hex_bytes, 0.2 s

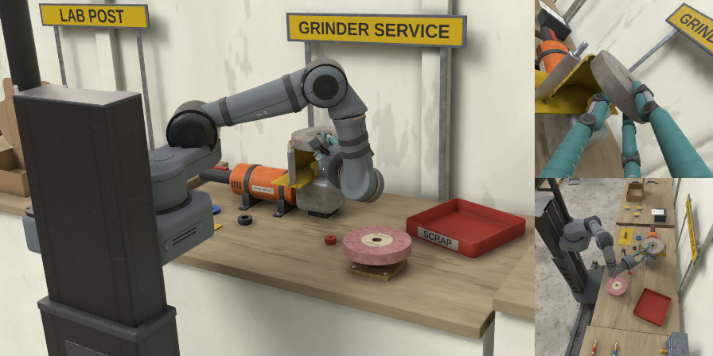R 111 550 1780, -19 0 98, 0 -100 0, 38. Camera 753, -2 33 94, 100 6 0

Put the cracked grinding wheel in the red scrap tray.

77E90779F8267517FFC6A
